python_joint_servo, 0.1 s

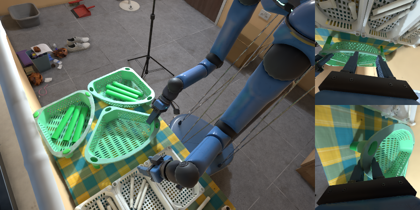R joints -46 -1 98 3 -58 85, 416 147 79, 41 48 -77, 49 60 63, 25. L joints 50 0 113 40 -102 -81, 422 402 164, 54 -33 -78, 65 74 13, 52. Torso joints 646. Base. Camera 457 650 922, -7 -58 -81, -99 -6 13
right.servo_j([-0.804, -0.011, 1.709, 0.048, -1.013, 1.478])
right.gripper.move(0.025)
left.servo_j([0.865, -0.006, 1.973, 0.693, -1.784, -1.416])
left.gripper.move(0.052)
torso.move(0.646)
base.move(0.000, 0.000, 0.000)

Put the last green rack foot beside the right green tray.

right.servo_j([-0.804, -0.010, 1.707, 0.048, -1.012, 1.477])
right.gripper.move(0.050)
